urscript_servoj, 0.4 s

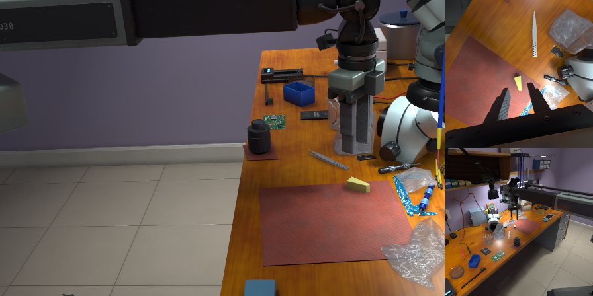R joints 47 250 1 -90 35, 581 -556 860, 0 1 -100, 99 14 1, 38. Torso joints 616. Camera -205 -1208 1327, 54 73 -42, 78 -62 -9
servoj([0.8119, 0.250, 0.0094, -1.5745, 0.6178])
rq_move(167)
set_torso([0.616])

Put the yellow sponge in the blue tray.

servoj([0.8217, 0.260, -0.0014, -1.5676, 0.6410])
